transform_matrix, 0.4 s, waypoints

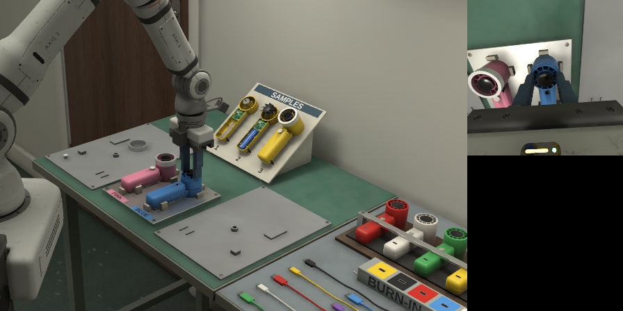R 408 -376 70, 0 0 -100, -76 -65 0, 35. Base. Camera -1230 -451 942, 89 -1 -45, 0 -100 2
matrix: 0.654 -0.757 -0.001 0.408 -0.757 -0.654 0.001 -0.376 -0.001 0.000 -1.000 0.070; gripper: 0.035
base: 0.000 0.000 0.000

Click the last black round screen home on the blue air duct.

matrix: 0.653 -0.757 -0.001 0.408 -0.757 -0.653 0.002 -0.377 -0.002 0.000 -1.000 0.081
